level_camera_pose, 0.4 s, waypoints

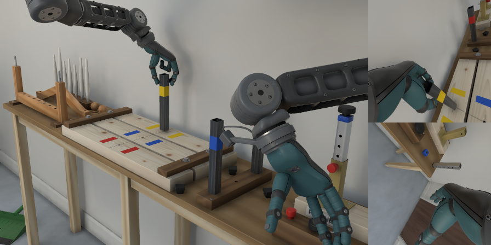R 183 368 552, -10 63 -77, 88 41 22, 96, tips 15 -12 123, 21 106 124, 4 106 125, -13 107 122. L -66 345 1431, -2 100 -1, -100 -2 -8, 28, tips 15 -26 123, 25 -76 126, 6 -63 123, -10 -43 57. Base. Camera 565, 0 33 94, 100 -1 0
R546592388490563423588541522096t500500500i500500500m500500500r500500500 L483586608498600499400498492028t500500500i500500500m500500500r500500500 B500500500

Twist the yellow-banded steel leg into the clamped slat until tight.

R546592388490564423588541522096 L483586607500600499430499429045t500509501i498500499m500487502r500502509
